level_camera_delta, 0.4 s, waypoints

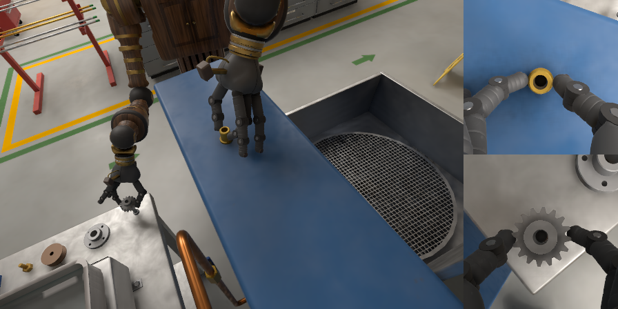R -464 734 419, -19 83 -52, -98 -11 18, 49, tips 0 -34 145, 23 89 140, 0 33 146, -23 87 141. L -63 367 364, -36 86 -36, -64 5 76, 23, tips 0 21 145, 23 -81 144, 0 -20 146, -23 -79 145. Camera 919, -11 78 62, 99 14 0

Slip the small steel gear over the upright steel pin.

R499502500498500492485t500510498i500501499m500487497r500501500 L500500500500500500485t500492498i500500500m500512496r500500500
